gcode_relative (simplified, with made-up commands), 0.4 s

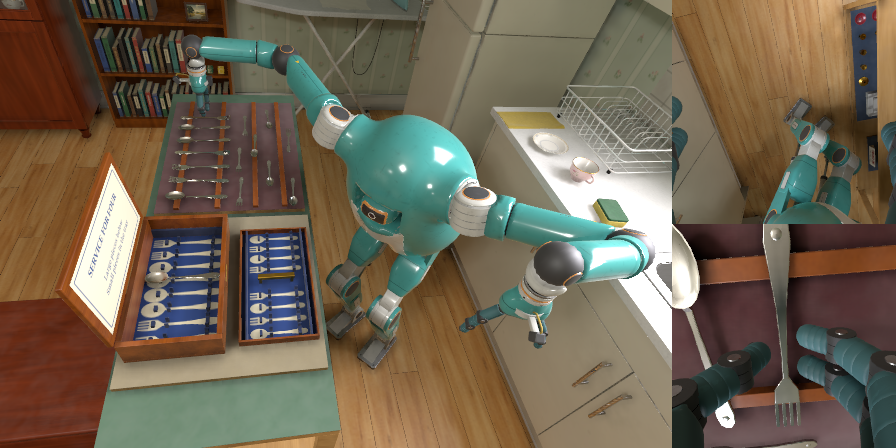R 177 -771 60, -3 -3 -100, -66 -75 4, 17, tips 0 -18 146, 12 16 147, -12 16 147. L 319 440 186, -1 0 -100, 57 -82 -1, 126, tips 0 75 145, 12 -74 147, -12 -74 147. Base. Camera 897 403 914, -56 -40 -73, -66 74 10

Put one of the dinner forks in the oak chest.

T1 G91 G1 X-0.1 Y-0.3 Z-24.1 A-0.5 B0.6 C0.2 S17.3
